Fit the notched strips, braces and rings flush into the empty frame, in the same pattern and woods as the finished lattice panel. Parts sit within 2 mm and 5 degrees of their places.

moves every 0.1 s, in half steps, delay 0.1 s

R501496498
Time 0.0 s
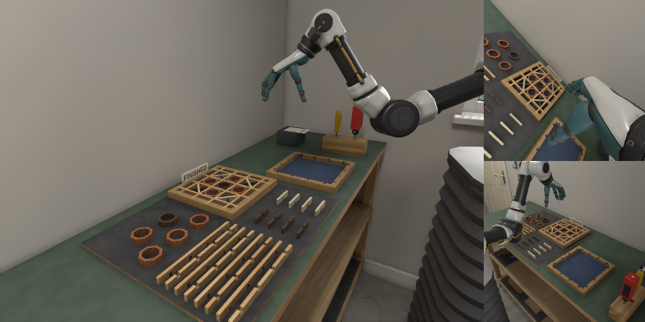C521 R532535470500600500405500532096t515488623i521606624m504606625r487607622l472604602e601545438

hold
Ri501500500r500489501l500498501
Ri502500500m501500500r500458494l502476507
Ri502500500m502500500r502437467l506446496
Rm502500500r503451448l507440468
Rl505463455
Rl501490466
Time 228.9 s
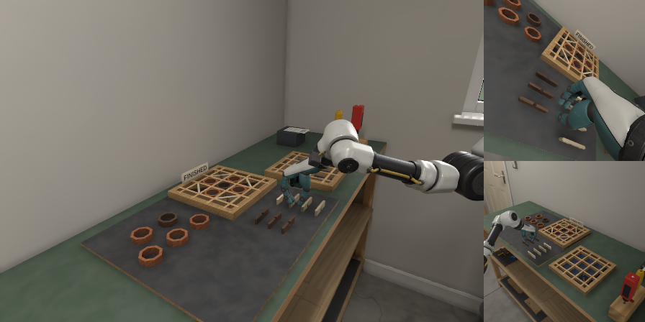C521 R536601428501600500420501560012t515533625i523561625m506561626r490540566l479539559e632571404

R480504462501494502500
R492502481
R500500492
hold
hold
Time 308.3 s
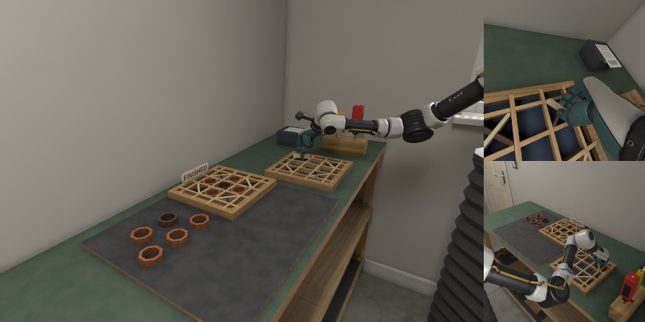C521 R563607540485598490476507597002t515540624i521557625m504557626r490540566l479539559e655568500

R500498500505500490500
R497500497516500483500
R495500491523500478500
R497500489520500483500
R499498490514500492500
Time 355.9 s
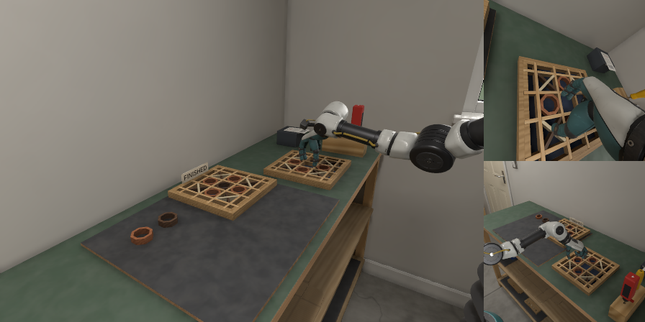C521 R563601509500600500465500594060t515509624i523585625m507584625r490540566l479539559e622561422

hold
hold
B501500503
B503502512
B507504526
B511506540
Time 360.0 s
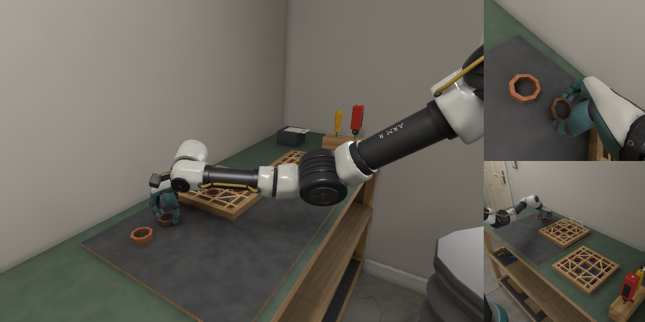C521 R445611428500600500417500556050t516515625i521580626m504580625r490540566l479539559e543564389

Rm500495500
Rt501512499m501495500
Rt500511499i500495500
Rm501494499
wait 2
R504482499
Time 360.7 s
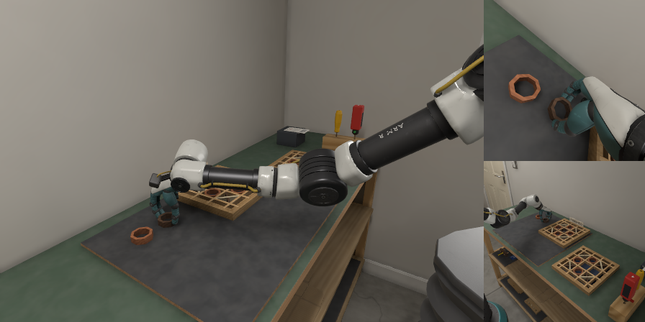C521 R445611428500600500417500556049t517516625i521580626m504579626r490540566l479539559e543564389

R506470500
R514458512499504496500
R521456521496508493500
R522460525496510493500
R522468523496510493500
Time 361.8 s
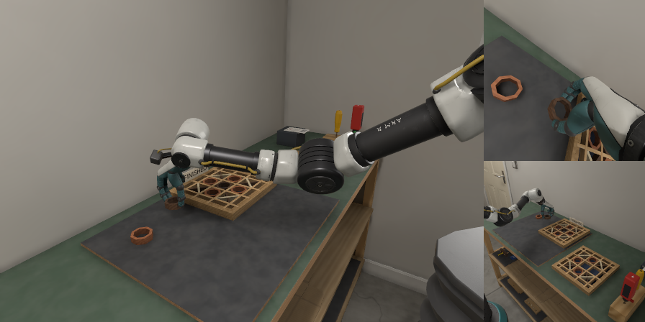C521 R450600434506600497422507562049t517515625i521580626m504579626r490540566l479539559e543560394

hold
B499498493
B498495481
B496492467
B494489455
B492487445
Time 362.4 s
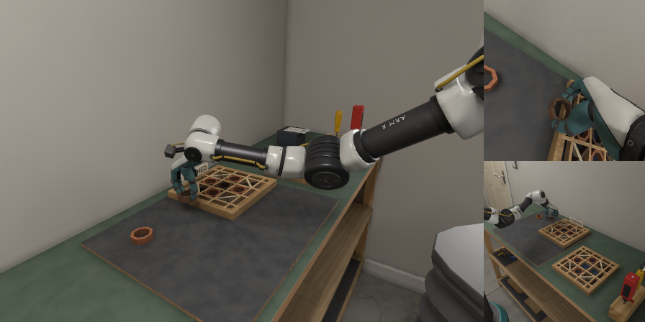C521 R460600447506600497426507567049t517515625i521580626m504579626r490540566l479539559e548560400

B491485437
B490484431
B490483428
B490483426
B490483428
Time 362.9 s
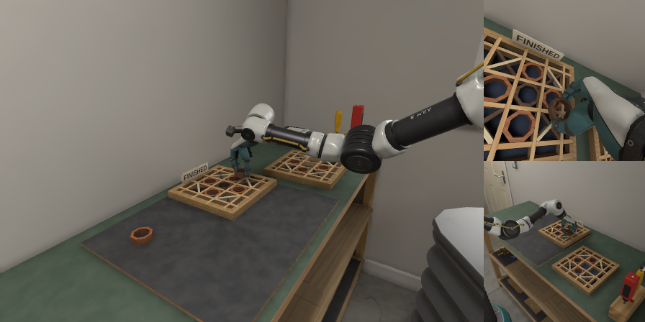C521 R504600490505600495446507584049t517515625i521580626m504579626r490540566l479539559e576560420

B491484433
B492485439
B493488448
B495491461
B497494473
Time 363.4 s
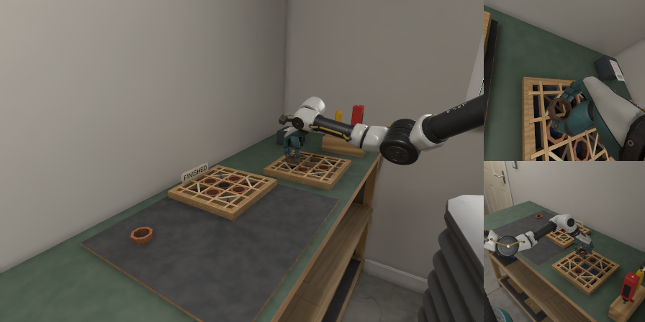C521 R552601517503600494467507594049t517515625i521580626m504579626r490540566l479539559e608560434

B498497486
hold
hold
hold
hold
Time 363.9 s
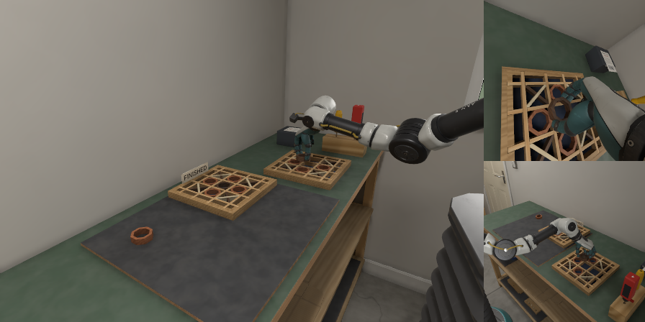C521 R560600520503600494470507595049t517515625i521580626m504579626r490540566l479539559e615560435

hold
hold
hold
hold
R511496501498504499500
R523498506493508498500
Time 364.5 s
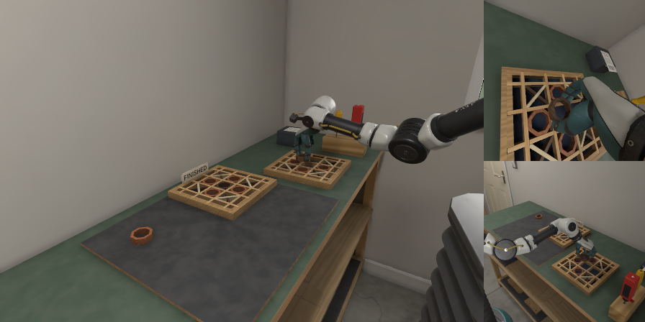C521 R560600520503600494470507595049t517515625i521580626m504579626r490540566l479539559e615560435

R531504512491510498500
R529510512491508498500
R523514508494506500500
R513514502498504499500
R506506498
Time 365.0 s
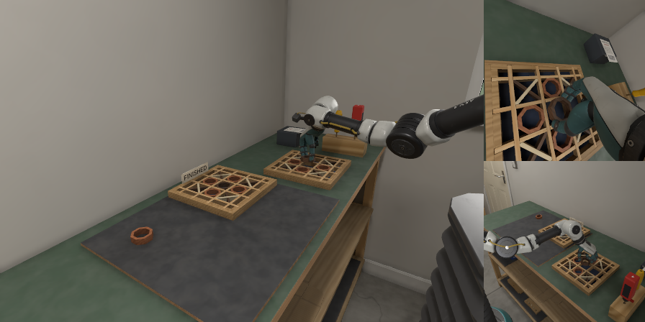C521 R566603523504599487477514596049t517515625i521580626m504579626r490540566l479539559e614557437

hold
hold
R503502497499500498500
R503506497
R501506498499500498500
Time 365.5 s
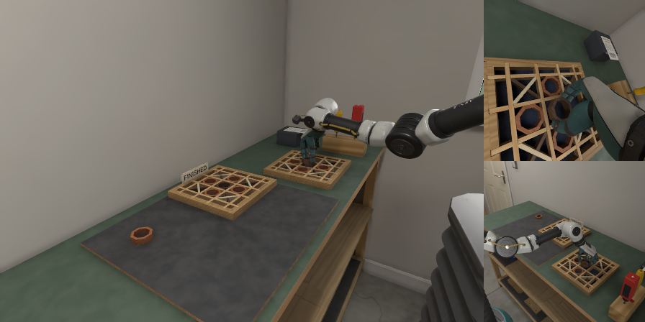C521 R567605523505599486478514596049t517515625i521580626m504579626r490540566l479539559e613557437

R499504498
R500502500
R501500502502500501500
R502498499507500502500
R503500495513500502500
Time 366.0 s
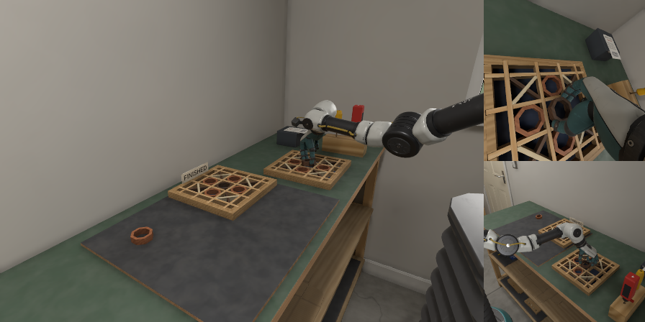C521 R566607524505599487478514596049t517515625i521580626m504579626r490540566l479539559e611556437

R502502493515500502500
R503502491515500502500
R502500491511500501500
R502498493507500502500
R500498494
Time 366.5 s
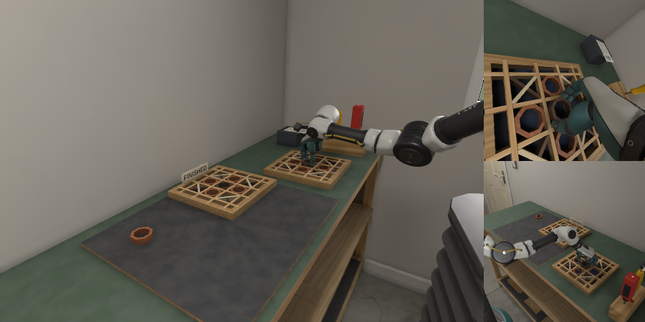C521 R567608523504600498478503597049t517515625i521579626m504578626r490540566l479539559e618562434

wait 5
R501498498
hold
hold
Rt500508500i500496500m500497500
Rt500503500i500499500m500499500
Rt500499500i500501500m500501500
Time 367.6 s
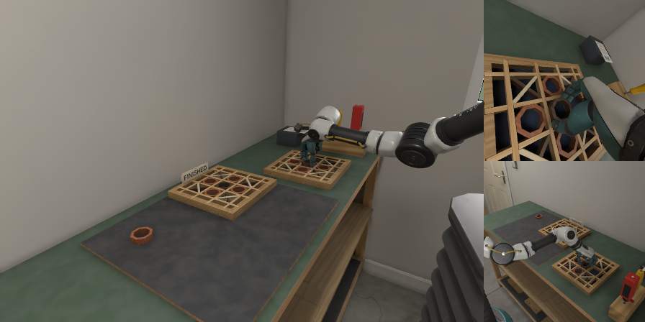C521 R567608523503600499478501597049t517515625i521579626m504579626r490540566l479539559e619563434

Rt500497500i500503500m500503500
Rt500495500i500506500m500505500
Rt499495500i501507500m501506500
Rt499497499i503507499m502506499
R501496498t499499499i503503499
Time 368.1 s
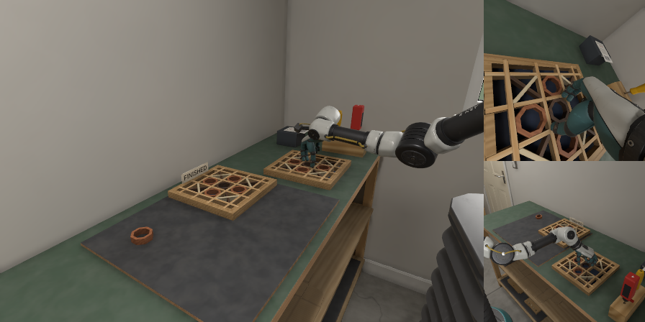C521 R567608523503600499478501597059t517510625i521585626m505582626r490540566l479539559e619563434

R499490498i502498500m502504499
R499484496m501502500
R496470495t499501500m500499500
R491462490m499497501
R466466479500496500500
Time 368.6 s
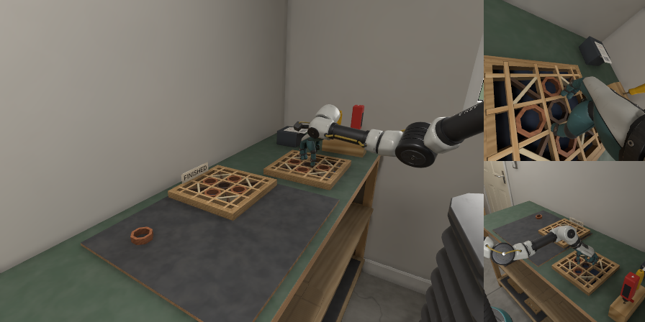C521 R566606523503600499478502597062t516509624i524585625m507587625r490540566l479539559e619563434

R440480462501492502500
R418490450501488502500
R408494446501488502500
R409496448501488504500
R416498450501488504500
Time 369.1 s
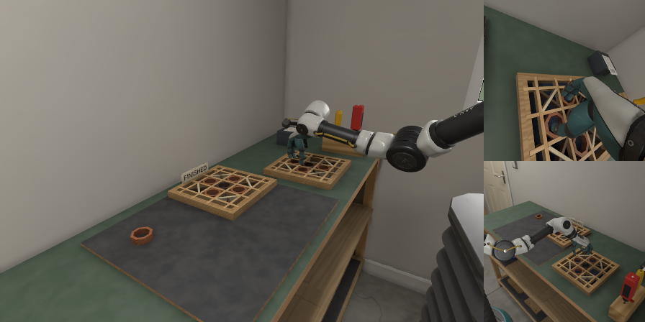C521 R550602513502600499471501596060t515510624i524585625m506584626r490540566l479539559e610564430

R433496460501490502500
R451496469501492502500
R473494481
hold
R501496498
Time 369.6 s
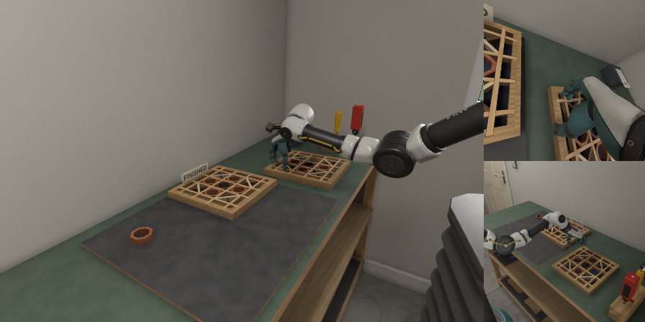C521 R534602504500600500463500593060t515510624i524585625m506584626r490540566l479539559e599565424

hold
hold
B501501503
B503503512
B505505526
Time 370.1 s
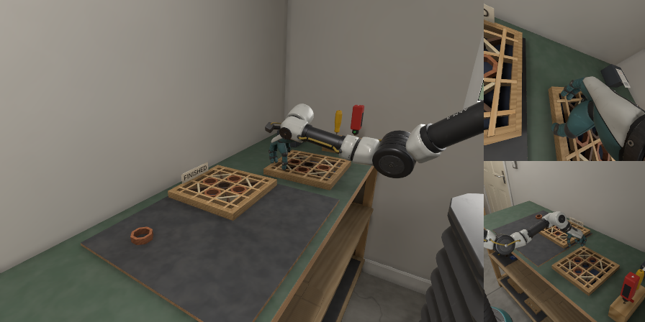C521 R534602504500600500463500593060t515510624i524585625m506584626r490540566l479539559e599565424

B508508540
B511511550
B513513560
B514515567
B515516571
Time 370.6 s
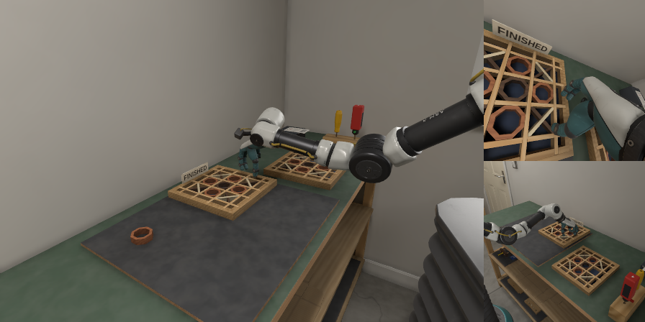C521 R500602485500600500449500586060t515510624i524585625m506584626r490540566l479539559e577565416

B515516572
B514515572
B514515568
B513513562
B511511554
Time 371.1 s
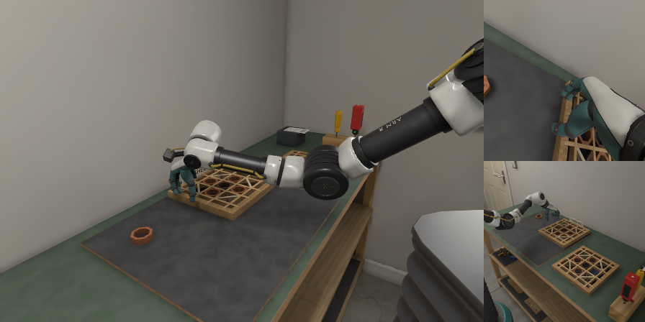C521 R452602441500600500427500568060t515510624i524585625m506584626r490540566l479539559e545565396

B509509544
B507507531
B504504517
hold
hold
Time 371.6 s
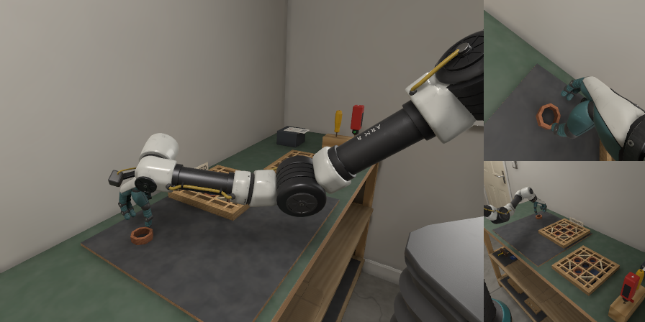C521 R431602412500600500418500557060t515510624i524585625m506584626r490540566l479539559e530565381

hold
hold
hold
hold
hold
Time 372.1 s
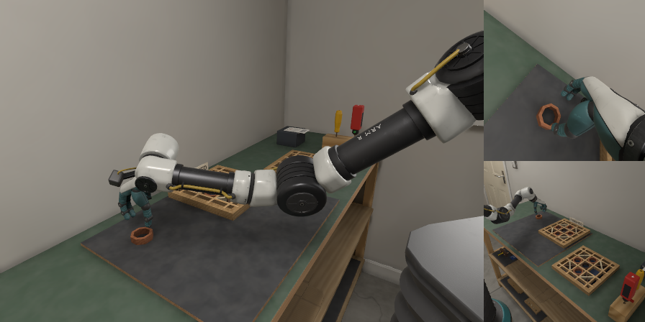C521 R431602412500600500418500557060t515510624i524585625m506584626r490540566l479539559e530565381

hold
hold
R507506489
R509518483500498500500
R511528480
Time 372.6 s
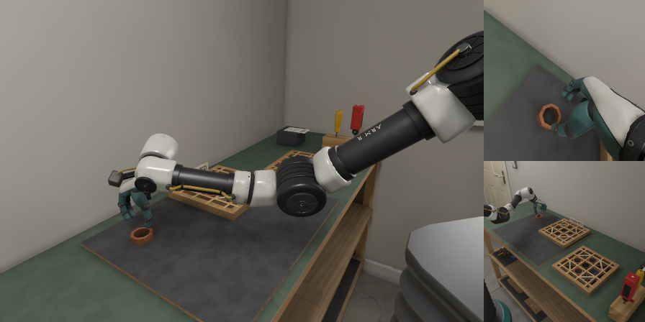C521 R431603412500600500418500557060t515510624i524585625m506584626r490540566l479539559e530566381

R508528485500498500500
R506524492
R503518497
R504510499
hold
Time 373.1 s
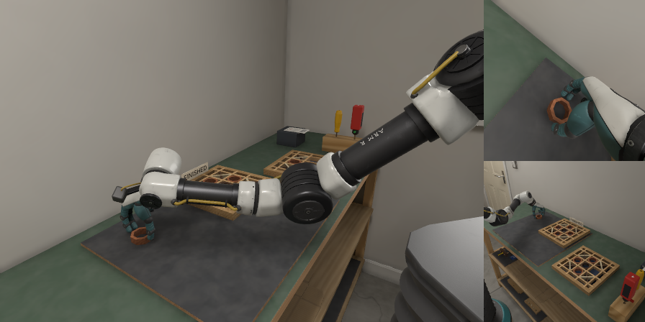C521 R433610409500600500417500556060t515510624i524585625m506584626r490540566l479539559e532568379

hold
hold
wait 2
R500494500
hold
hold
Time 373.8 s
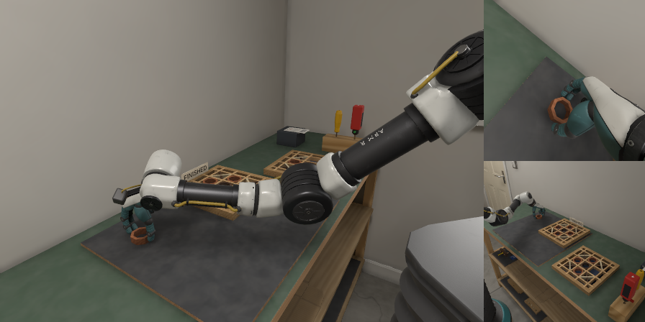C521 R433611409500600500417500556060t515510624i524585625m506584626r490540566l479539559e532568379

hold
Rt501507500i497494500m498494500
Rt501510500
Ri498494500m499494500
Rt501508500i499494500m500494499
Rt501511500i500493500m500493499
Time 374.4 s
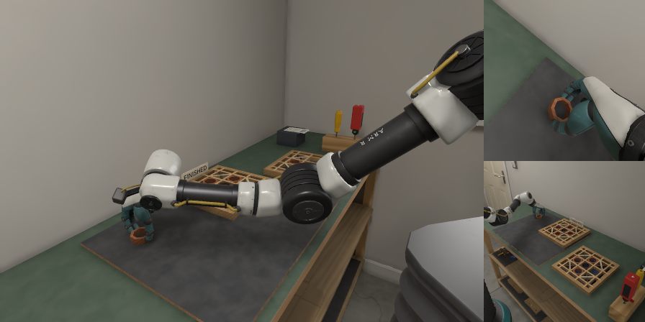C521 R433611409500600500417500556050t516515625i521580626m504580626r490540566l479539559e532568379

Rt501513500
Rt501514499
hold
Rt500512499
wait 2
R504484499
R505470503
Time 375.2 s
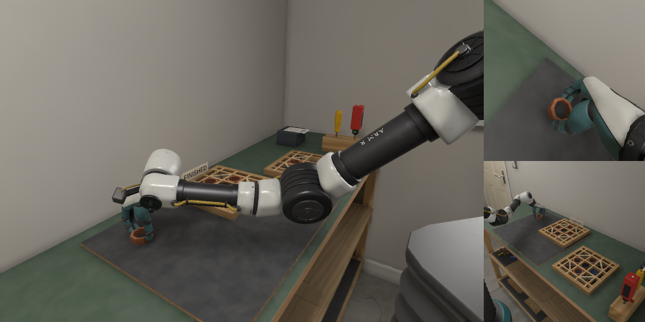C521 R433610409500600499417501556049t516515626i521579626m504579626r490540566l479539559e532568379

R509456516500500500500
R516454531499502496500
R520460546498502494500
R523470554498504494500
R522484552498504494500
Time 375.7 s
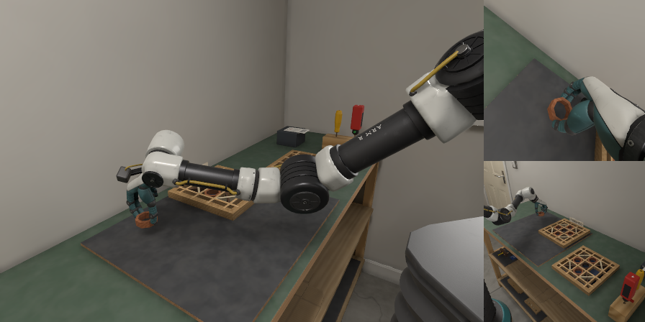C521 R436601417503600499418503557049t516515626i521579626m504579626r490540566l479539559e532566385

R518492540498502494500
R512496519
R506494505500502500500
R503496497
hold
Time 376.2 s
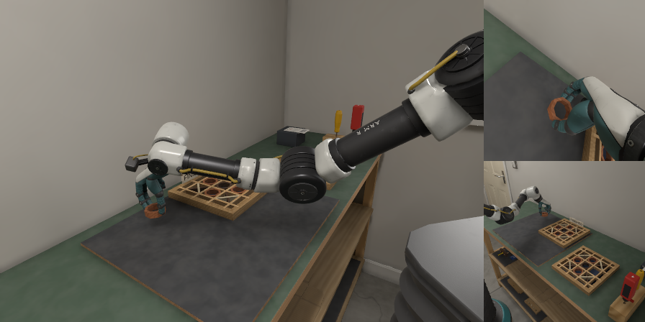C521 R438600424506600497419506559049t516515626i521579626m504579626r490540566l479539559e533563390

hold
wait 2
B499498494
B497495482
B496492469
B494488458
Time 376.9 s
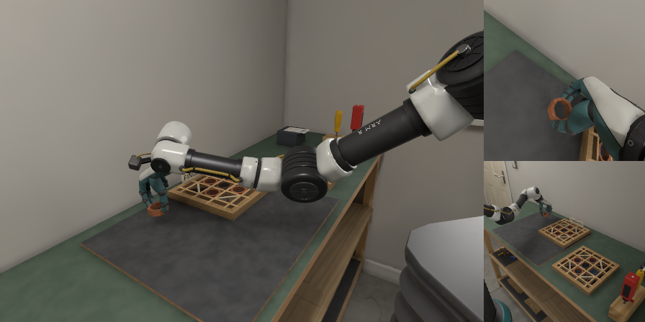C521 R441600428506600498421506561049t516515626i521579626m504579626r490540566l479539559e535563393

B492485448
B490483440
B489482433
B489481428
B489480426
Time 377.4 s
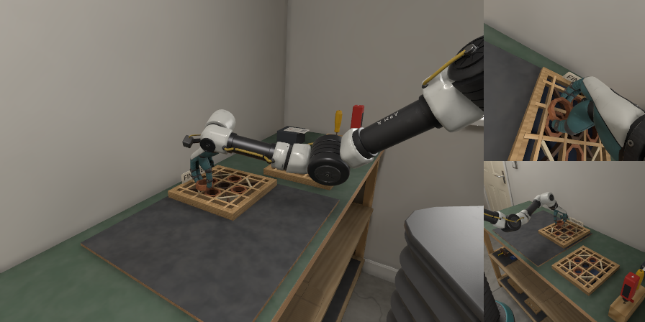C521 R472601468505600496435506576049t516515626i521579626m504579626r490540566l479539559e556563414

B488480425
B488480425
B489481430
B490483437
B491485444
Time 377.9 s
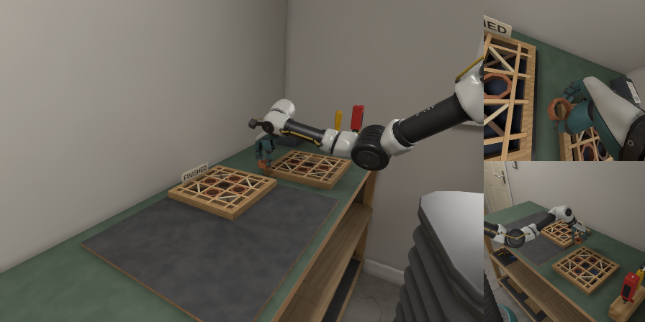C521 R526600509504600495459506591049t516515626i521579626m504579626r490540566l479539559e591563433

B493487453
B495490464
B497494476
B498497489
hold
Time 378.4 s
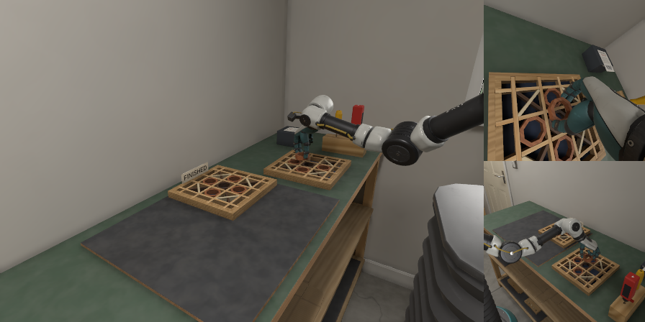C521 R561600526503600494474506596049t516515626i521579626m504579626r490540566l479539559e613563440

hold
hold
hold
hold
hold
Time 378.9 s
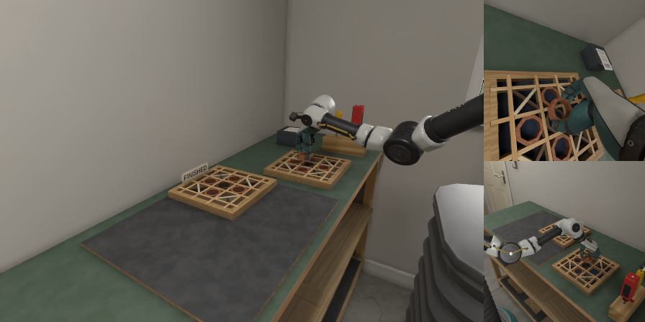C521 R562600526503600494475506597049t516515626i521579626m504579626r490540566l479539559e614563440

hold
R520496511496502501500
R539496526492504500500
R556498540490506501500
R558502541489506503500
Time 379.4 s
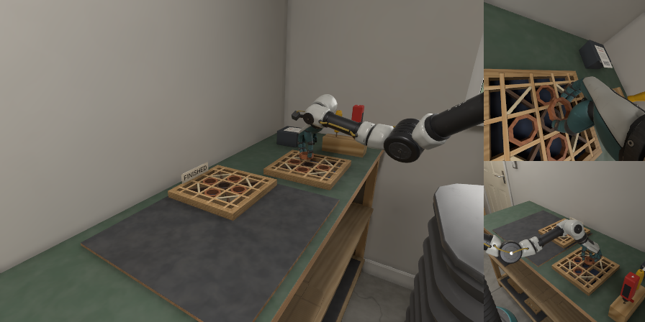C521 R566601529503600491476509597049t516515626i521579626m504579626r490540566l479539559e615561442

R547512532490504503500
R528518517494502502500
R511514503
hold
hold
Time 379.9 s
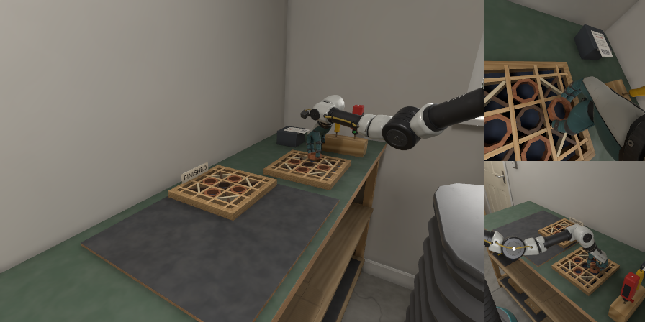C521 R575605536501599484479516596049t516515626i521579626m504579626r490540566l479539559e615555447

hold
hold
R501500498499498498500
R499504498
R499506496
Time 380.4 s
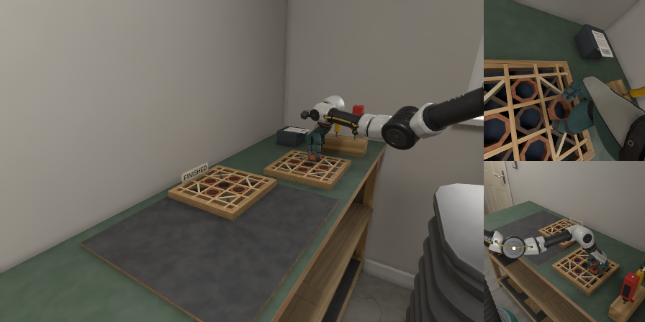C521 R575605536502599484478516596049t516515626i521579626m504579626r490540566l479539559e615554447

R501506496
R502502499
R501498502502500499500
R500496500508500500500
R503500495513500502500
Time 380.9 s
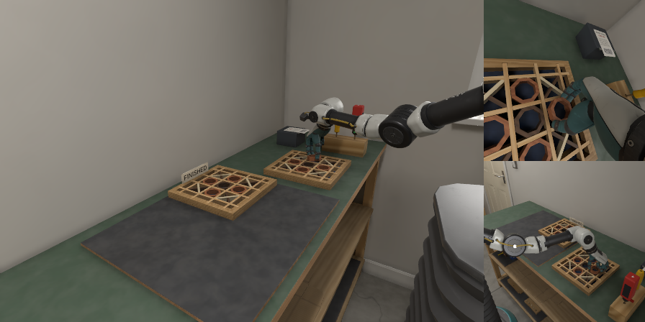C521 R575607537502599484478516596049t516515626i521579626m504578626r490540566l479539559e613553447

R504502493516500504500
R503502491515500502500
R502500491511500501500
R502498491
R500496494502500501500
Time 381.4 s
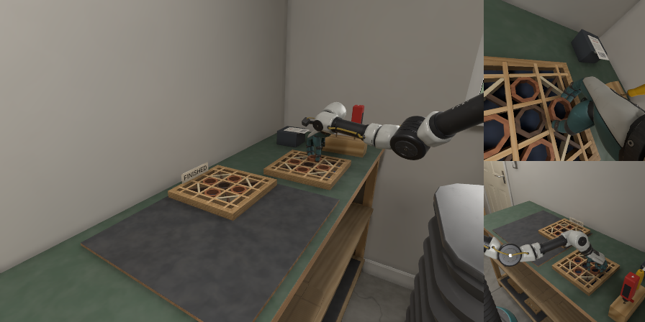C521 R575608536500600496478504597049t516515626i521579626m504578626r490540566l479539559e620561444

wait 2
Rt499504499i500496500m500496499
Rt500501500i500499500m500499500
Rt500499500i500501500m500501500
Rt500498500i500504500m500504500
Rt500496500i500506500m500506500
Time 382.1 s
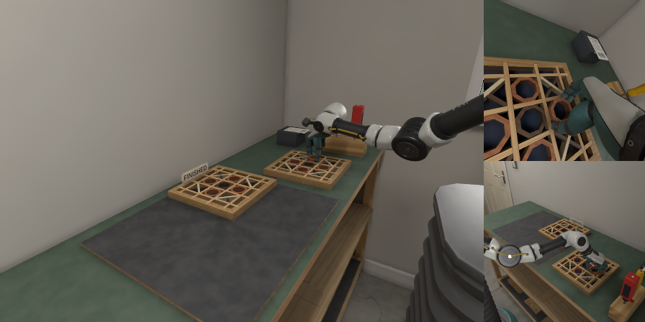C521 R575608536500600497478503597052t516513626i521580626m504579626r490540566l479539559e621562443

Rt500493499i501507500m501508500
Rt499496499i502502500m502505500
R501494498t499499499i502499499m502503499
R501490498t499501499m502501499
R501484498t500501500m501498500
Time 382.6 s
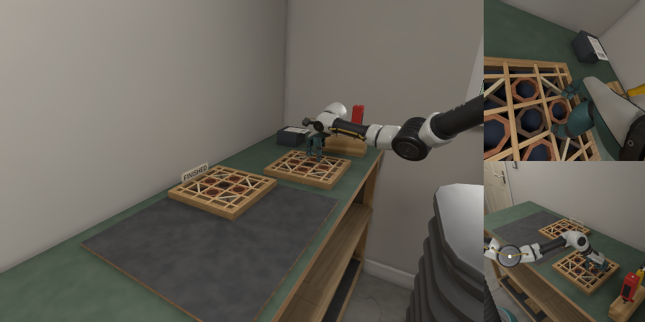C521 R575608536500600497478503597062t515508625i523584626m506587625r490540566l479539559e621562443

R501472496t500501500
R503460495
R508444491
R514432485502500499500
R521426479504500501500
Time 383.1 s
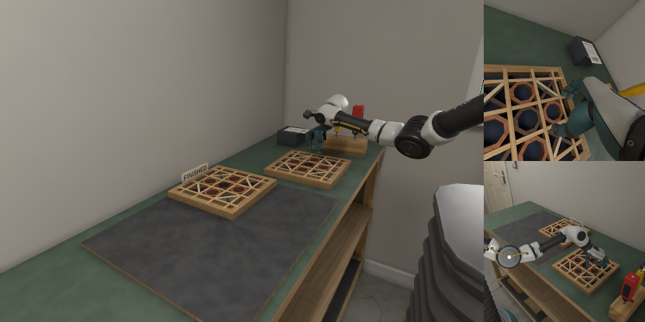C521 R576599536500600497478503597060t515509625i524584625m507585626r490540566l479539559e624561445

R526428475
R522440477502500499500
R518452482502500499500
R509474489
R503488495
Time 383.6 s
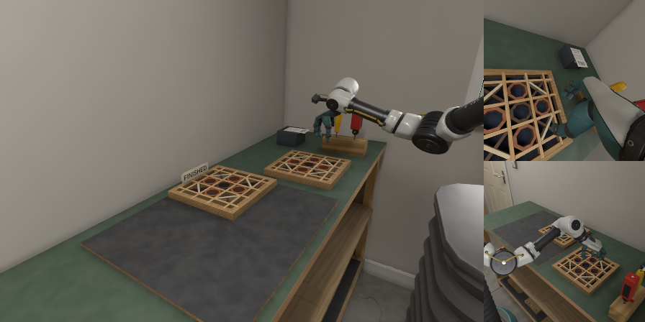C521 R582584531500600500478500598060t515509625i524584625m507585626r490540566l479539559e637558447

hold
hold
hold
hold
hold
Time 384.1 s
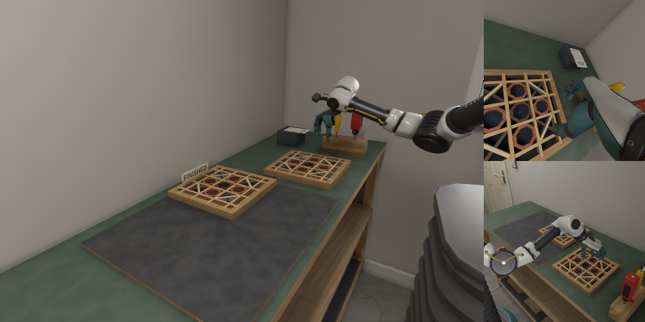C521 R581584531500600500478500598060t515509625i524584625m507585626r490540566l479539559e638558448

hold
hold
hold
hold
hold
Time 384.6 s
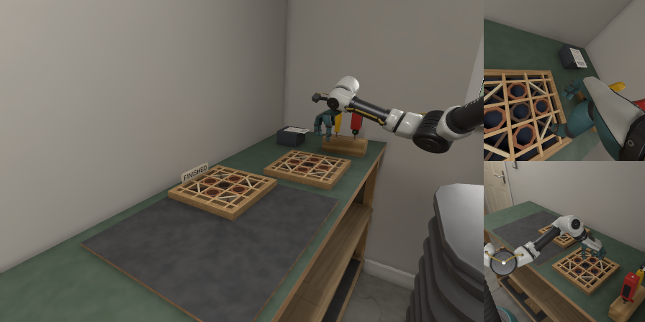C521 R581584531500600500478500598060t515509625i524584625m507585626r490540566l479539559e638558448

done
